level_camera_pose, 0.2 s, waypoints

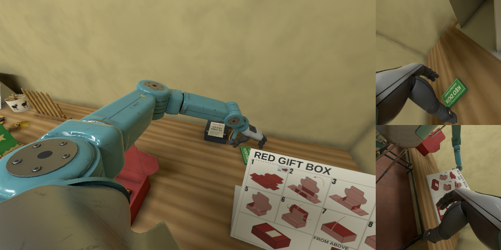R 387 472 -152, 17 93 32, -40 -23 89, 70, tips 15 4 124, 21 89 126, 4 89 125. L 266 494 485, 4 97 25, -100 3 4, 96, tips 15 9 124, 21 -103 125, 4 -103 125. Base. Head 51 38. Camera 597, 0 61 79, 100 0 0
R597618212517593532460477589070t500500500i500500500m500500500 L566623371504597525400503504096t500500500i500500500m500500500 B500500500 E500500

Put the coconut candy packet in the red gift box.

R597618212516593532460476589070 L574628377505596526400504504096t500499501 E499500
